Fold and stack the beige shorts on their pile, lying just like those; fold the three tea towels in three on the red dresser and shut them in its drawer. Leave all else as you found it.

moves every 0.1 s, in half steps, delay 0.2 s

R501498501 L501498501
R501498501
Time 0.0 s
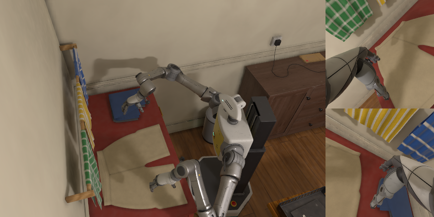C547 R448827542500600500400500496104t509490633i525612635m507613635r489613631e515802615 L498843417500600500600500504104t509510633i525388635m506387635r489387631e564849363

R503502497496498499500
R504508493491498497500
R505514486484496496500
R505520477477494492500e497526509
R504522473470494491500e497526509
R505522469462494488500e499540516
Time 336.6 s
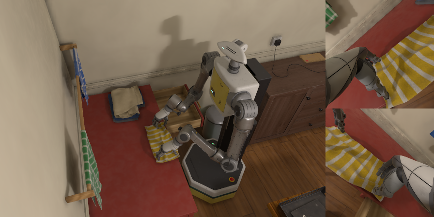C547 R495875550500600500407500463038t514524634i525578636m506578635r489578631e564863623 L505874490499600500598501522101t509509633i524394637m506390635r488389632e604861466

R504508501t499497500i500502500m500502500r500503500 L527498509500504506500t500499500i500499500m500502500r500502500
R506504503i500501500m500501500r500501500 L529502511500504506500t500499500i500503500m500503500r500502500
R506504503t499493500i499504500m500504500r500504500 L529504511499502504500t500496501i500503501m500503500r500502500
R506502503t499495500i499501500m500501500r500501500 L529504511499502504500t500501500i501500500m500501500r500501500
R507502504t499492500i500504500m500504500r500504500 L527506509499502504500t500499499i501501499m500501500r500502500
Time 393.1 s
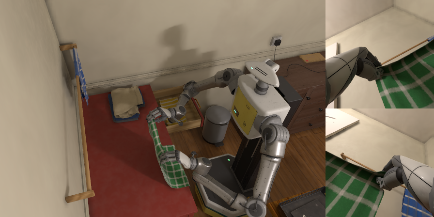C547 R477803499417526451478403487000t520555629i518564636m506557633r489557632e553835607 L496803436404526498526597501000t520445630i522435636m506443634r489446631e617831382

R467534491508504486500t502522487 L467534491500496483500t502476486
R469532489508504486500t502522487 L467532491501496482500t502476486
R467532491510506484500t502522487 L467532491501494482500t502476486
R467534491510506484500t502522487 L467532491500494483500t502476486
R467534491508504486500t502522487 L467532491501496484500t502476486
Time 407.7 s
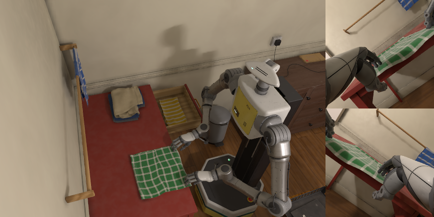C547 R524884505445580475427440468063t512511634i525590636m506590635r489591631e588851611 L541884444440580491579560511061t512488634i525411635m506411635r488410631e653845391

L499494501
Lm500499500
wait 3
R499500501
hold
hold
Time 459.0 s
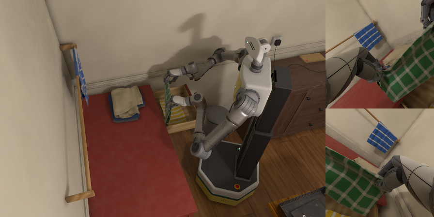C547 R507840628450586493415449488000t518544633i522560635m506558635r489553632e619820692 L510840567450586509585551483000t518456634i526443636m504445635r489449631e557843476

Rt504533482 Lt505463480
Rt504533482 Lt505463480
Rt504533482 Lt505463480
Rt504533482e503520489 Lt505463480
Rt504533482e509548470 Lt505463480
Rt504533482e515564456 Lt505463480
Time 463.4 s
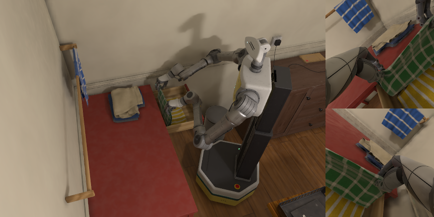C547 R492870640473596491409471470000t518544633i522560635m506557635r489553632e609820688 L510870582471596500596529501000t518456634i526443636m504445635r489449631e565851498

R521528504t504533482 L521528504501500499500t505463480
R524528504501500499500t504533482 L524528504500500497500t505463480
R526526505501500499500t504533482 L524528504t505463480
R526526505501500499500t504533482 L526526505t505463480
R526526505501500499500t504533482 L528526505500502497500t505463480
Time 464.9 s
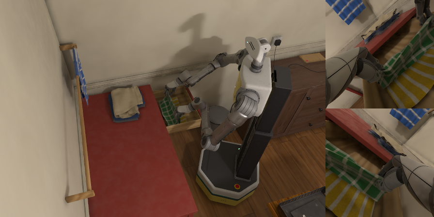C547 R511893646478597493408477469000t518544633i522560635m506557635r489553632e625829687 L529893587476597499597524501000t518456634i526444636m504445635r489449631e578858501

R530522506t504533482 L528522505499500499500t505463480e510504507
R528520508t504533482 L528520505t505463480e509502508
R527516507t504533482 L527518507t505463480
R526514505t504533482 L524514504501500499500t505463480
R518510504t504533482 L521510504t505463480
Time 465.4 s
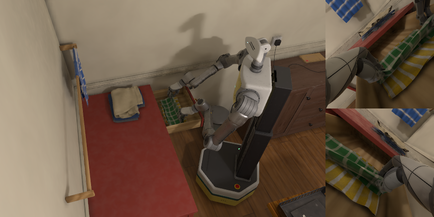C547 R519900648478597493408477469000t518544633i522560635m506557635r489553632e632831687 L536900590477597499597523501000t518456634i526443636m504445635r489449631e582860502

R514506503t504533482 L517506502t505463480
R510504501t504533482 L511504500t505463480
R506500500t504533482 Lt505463480
R503498500t504533482 Lt505463480
Rt504533482 L501498499t505463480
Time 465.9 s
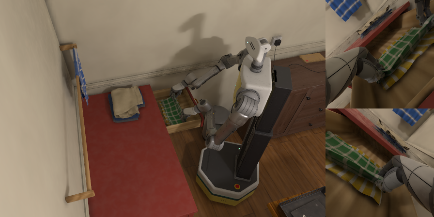C547 R523903650478597493408477469000t518544633i522560635m506557635r489553632e636832687 L541903591478597500597522501000t518456634i526443636m504445635r489449631e585861503

R501498499t504533482 Lt505463480
Rt504533482 Lt505463480
Rt504533482 Lt505463480
Rt504533482 Lt505463480
Rt504531484i499478490m500489495 Lt504465482i493524489m502510495r500499500
R504498498t502520491i500486494m500494497r500503500 L504500498t502478490i496514494m502505497r500495500
R506500500t500503499i502497498m501501499r500507500 L507502498t500493498i498504498m501499500r500493500
R510502501500500497500t498492501i503506500m501508500r500508500 L510502498500500497500t499505500i499492500m501493500r500489500
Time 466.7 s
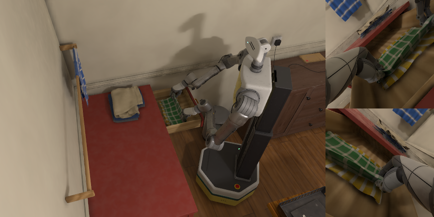C547 R524903650478597493408477469000t518544633i521560635m506557635r489553632e637832687 L541903591478597500597522501000t518456634i526443636m505445635r489449631e585861503

R511504503503500494500t499494502i501502500m501504500r500507500 L513502498500500494500t499503501i498498499m501497500r500495500
R514502503503500491500t498490502i501506501m500506500r500507500 L514502500500500494500t499506501i498496498m502494500r500495500
R516500501503500491500t499495501i500503501m500503501 L516502501500500492500t499503501i499499499m501498500r500499500
R517496502504500490500t499495500i500505500m500505500r500506500 L517500502501500487500t499505500i500496500m500495500r500495500
R517496502504500487500 L518498504501500487500t499507499i501493500m499494500r500493500
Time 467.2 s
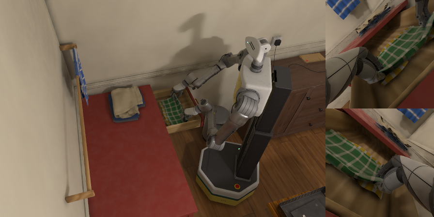C547 R527904651483598494407482469012t516536635i525565635m507565635r489564632e637830688 L544904591481598499598519501006t517460635i524439635m507438635r489438631e587861504

R517498502503500489500 L518496504500500489500
R517496502504500490500 L517496502500500492500t499504500i500496500m500496500
R517496502504500490500 L516496504500500492500e499500507
R516496501503500491500 L516496504500500492500
R516496501501500493500 L514496503501500493500
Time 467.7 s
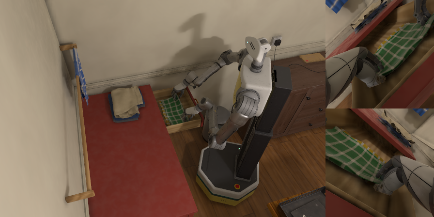C547 R531904652492600498405492469020t516533634i525568635m507569635r489569632e636826692 L549904593492600500600508501020t516468634i525431635m506432635r489431631e590862505

R513492501 L511494503500500494500
R508486500 L508486500
R504476498t500499500i500501500m500501500r500501500 L504476498500500500500t500501500i500499500m500499500r500499500
R501462499 L501464499500500503500
R499450499499500504500t500498500i500502500m500502500r500502500 L498452496500500506500t500502500i500497500m500498500r500497500
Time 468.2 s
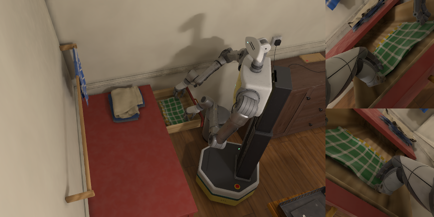C547 R535902653496600498405496469020t516533634i525568635m507569635r489569632e636823694 L552902594497600499600503501021t515468634i525431635m507431635r489431631e590862507

R497438497497500511500t500497500i500503500m500503500r500503500 L497438494502500510500t500502500m500498500e485494505
R497430497496498513500i500502500m500502500 L497430494500500514500t500502500m500498500r500497500e479494508
R496424496495498514500t499496500i500504500m500504500r500504500 L496424496499500516500t499504500i500497500m500496500r500496500e480492512
R494432497495500514500 L496436496499500516500i500497500e483494512
R497462497 L498464496
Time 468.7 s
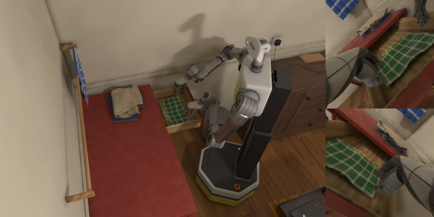C547 R533887653489599496406488468026t515529634i525572635m507572635r489572632e639817698 L551886593488599500599512501026t515470634i525428635m507428635r489427631e588861507

L500490497
hold
hold
hold
hold
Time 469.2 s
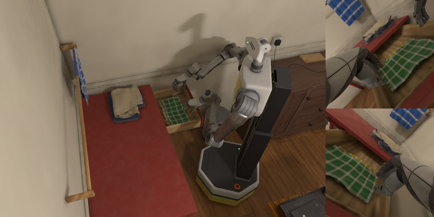C547 R532880652484599494407483469031t515527634i525574635m507574635r489575632e641814699 L550880593483599500599517501032t515473634i525425635m507425635r489425631e586860509

R501498496
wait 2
R498492496500500503500 L498492496500500503500
R496484493499502504500t500499500i500501500m500501500r500501500 L496486493500502503500t500501500i500499500m500499500r500499500
R493476490500504506500t500498500i500502500m500502500r500502500 L491478489500504506500t500502500i500498500m500498500r500498500
R487468488499506507500t500499500i500501500m500501500r500501500e497506497 L486468486500504508500t500501500i500499500m500499500r500499500
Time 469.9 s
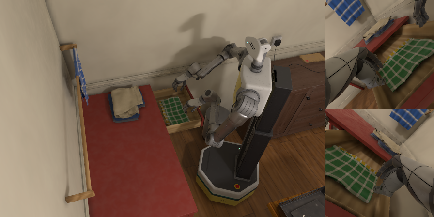C547 R532880652483598494407482469031t515527634i525574635m507574635r489575632e642815699 L550879593482598500598518501032t515473634i525425635m507425635r489425631e586860509

R480456486497508511500t499496500i500504500m500503500r500503500 L478458482502504510500t499503500i500497500m500497500r500497500
R476448485497508514500t500499500i500501500m500501500r500501500 L473448482502506513500t500501500i500499500m500499500r500499500
R476440482497510514500t499496500i500504500m500504500r500504500 L471440481500508514500t499504500i500496500m500496500r500496500e459484485
R476436482496510516500t500499500i500501500m500501500r500501500 L468436481500508517500t500501500i500499500m500499500r500499500e453480485
R477436486496510518500t499496500i500504500m500504500r500504500 L467436482502508518500t499504500i500496500m500496500r500496500e456480485
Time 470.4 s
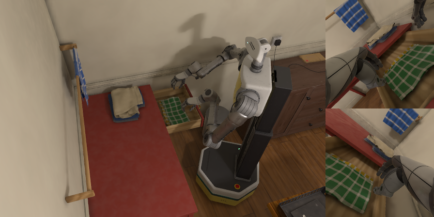C547 R527870649475597493407474475038t514524634i525578635m507577635r489578632e642818698 L545870589474597501597526497037t514476634i525423635m507423635r489422631e580859506

R481436488498510520500t500499500i500501500m500501500r500501500 L467438485502508521500t500501500i500499500m500499500r500499500e457480484
R484436490498510526500t499496500i500503500m500504500r500504500 L469438487503508525500t499504500i500496500m500496500r500496500e467482482
R486438492498510531500t500499500i500501500m500501500r500501500 L470440488506508528500t500501500i500499500m500499500r500499500e490494479
R487440496499508533500t499496500i500504500m500504500r500504500 L470440491509508531500t499504500i500496500m500496500r500497500e509506479
R487440496499508533500t500499500i500501500m499500500r500500499 L470440494509508534500t500501500i500499500m500499500r500499500e502502477
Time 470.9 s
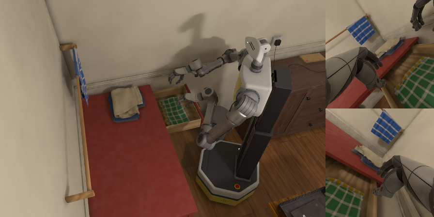C547 R521853646458590493411457484044t514521634i525581635m507581635r489581632e643825693 L535853586457590505590543490044t514479634i525419635m507419635r489418631e569854501

R487440496499508533500t499496500i500504500m500504500r500504500 L469442495508508532500t499504500i500496500m500496500r500496500e478486474
R486442497499510535500t500499500i500501500m500501500r500501500 L466444498508508532500t500501500i500499500m500499500r500499500e461476471
R486444500499510535500t499496499i500504500m500504500r500504500 L466444501509508534500t499504500i500496500m500496500r500496500e458474474
R486442500499508533500t500499500i500501500m500501500r500501500 L466444504509508534500t500501500i500499500m500499500r500499500e457472475
R489442503499508533500t499496500i500503500m500504500r500504500 L466444506508510532500t499504500i500496500m500496500r500496500
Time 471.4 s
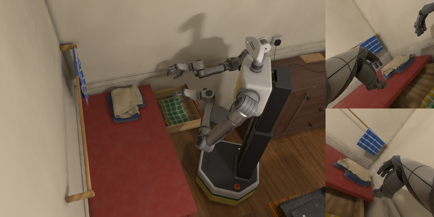C547 R516836646432574496427432492052t513517635i525585635m507585635r489585632e647839681 L525836585434574515573567487052t513483634i525415635m507415635r488414631e566852495

R487442505499508535500t500499500i500501500m500501500r500501500 L465444508508510532500t500501500i500499500m499500500r500499500
R489444506499510535500t499496500i500504500m500504500r500504500 L465444508508508532500t499504499i500496500m500496500r500496500
R489444509498510534500t500499500i500501500m500501500r500501500 L465446511508508532500t500501499i500499500m500499500r500499500e456462485
R492448509498508531500t499496500i500504500m500504500r500504500 L468450513508510530500t499504500i500496500m500496500r500496500e456462488
R493452510499508530500t500499500i500501500m500501500r500501500 L469456515508508527500t500501500i500499500m500499500r500499500e462466491
